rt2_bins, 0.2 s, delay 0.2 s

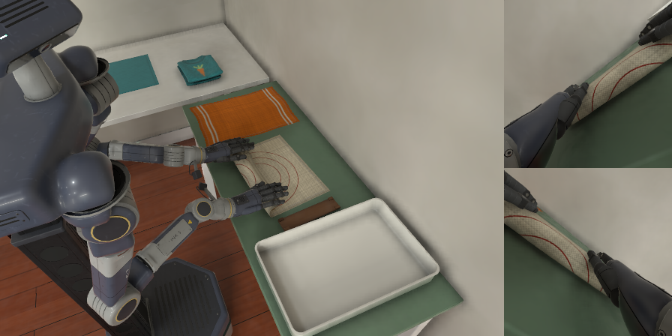R 446 -36 784, 47 3 -88, 88 7 47, 30, tips 56 104 74, 26 143 97, 4 153 102, -17 145 97, -40 122 85. L 429 186 785, 47 3 -88, -88 -6 -47, 28, tips 55 -104 75, 26 -143 97, 5 -150 106, -17 -145 98, -40 -123 85. Base. Camera 221 -670 1681, 21 66 -72, 93 -36 -6

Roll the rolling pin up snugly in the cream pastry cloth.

0 127 128 128 128 128 128 175 128 128 128 128 128 128 128 128 128 128 128 128 128 128 128 128 128 128 128 128 128 181 128 128 128 128 128 128 128 128 128 128 128 128 128 128 128 128 128 128
